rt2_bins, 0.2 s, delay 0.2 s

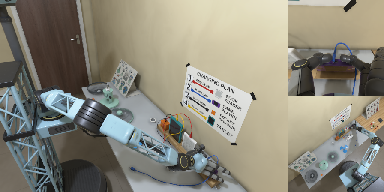R 840 -563 117, 89 7 -44, 7 -100 -3, 21, tips 0 -23 158, 30 123 159, 0 21 160, -30 118 163. Base. Camera 206 -1011 940, 36 78 -52, 91 -41 2

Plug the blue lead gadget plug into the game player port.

0 128 128 127 126 152 126 219 128 128 128 128 128 128 128 128 128 128 129 127 128 128 128
